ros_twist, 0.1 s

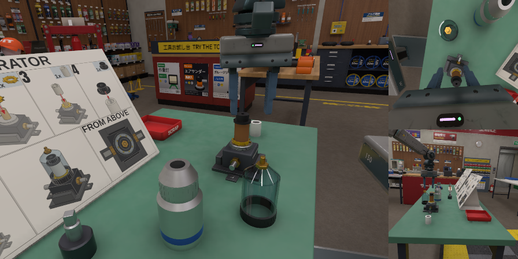R 507 172 964, -1 -1 -100, 99 15 -1, 50. Camera 518 579 1085, 21 -90 -38, -98 -22 -3

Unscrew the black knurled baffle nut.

twist: {linear: {x: 0.028, y: -0.108, z: -0.004}, angular: {x: -0.03, y: -0.06, z: -2.06}}
gripper: {position: 0.050}
